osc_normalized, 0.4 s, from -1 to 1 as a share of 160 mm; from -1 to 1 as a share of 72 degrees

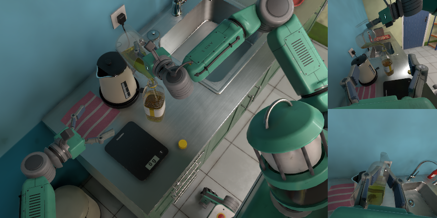R 631 -171 418, 92 -33 -21, -34 -94 0, 8. L 593 91 354, -6 -98 -17, -100 6 0, 108. Base. Camera 184 277 1182, 29 -35 -89, -81 -59 -2

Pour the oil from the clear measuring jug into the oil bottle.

[-0.022, 0.010, 0.008, -0.005, -0.022, 0.000, 1.00, 0.000, 0.000, 0.000, 0.000, 0.000, 0.000, -0.86, 0.000, 0.000, 0.000]
